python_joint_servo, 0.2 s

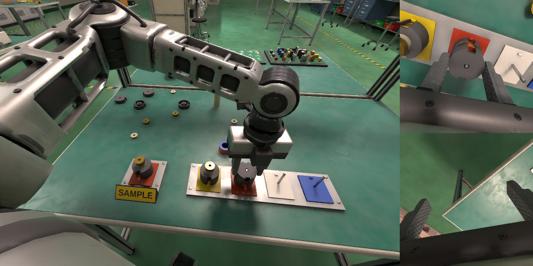R joints 41 107 -6 114 -61 116 -145, 250 -420 281, 0 1 -100, 20 98 1, 110. L joints 100 19 -101 110 96 -79 -68, 358 17 64, 0 0 -100, 39 -92 0, 48. Torso joints 325. Base. Head 24 45. Camera 115 33 401, 65 29 -70, 41 -91 0
right.servo_j([0.717, 1.870, -0.109, 1.990, -1.058, 2.016, -2.529])
right.gripper.move(0.110)
left.servo_j([1.744, 0.331, -1.768, 1.912, 1.683, -1.385, -1.191])
left.gripper.move(0.048)
torso.move(0.325)
base.move(0.000, 0.000, 0.000)
head.move(0.417, 0.779)

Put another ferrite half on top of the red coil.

left.servo_j([1.735, 0.330, -1.775, 1.912, 1.671, -1.378, -1.189])
left.gripper.move(0.044)
head.move(0.415, 0.778)
